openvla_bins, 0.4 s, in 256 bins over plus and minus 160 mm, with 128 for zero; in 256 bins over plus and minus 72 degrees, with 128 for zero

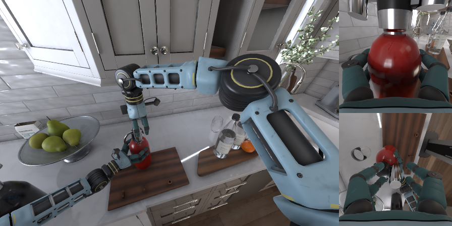R -123 65 482, 0 80 59, 38 55 -74, 45, tips 18 -31 131, 19 30 131, -19 31 131, -19 -31 131. L -157 176 602, 64 -46 61, 77 38 -52, 88, tips 19 50 132, 19 -55 131, -19 -58 131, -19 53 132. Base. Camera 663, 0 -80 -60

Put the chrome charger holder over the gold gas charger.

118 124 133 128 62 79 102 128 128 128 128 128 128 128 128 128 128 128 128 128 128 128 128 128 128 168 128 128 128 128 128 128 128 128 128 128 128 128 128 128 128
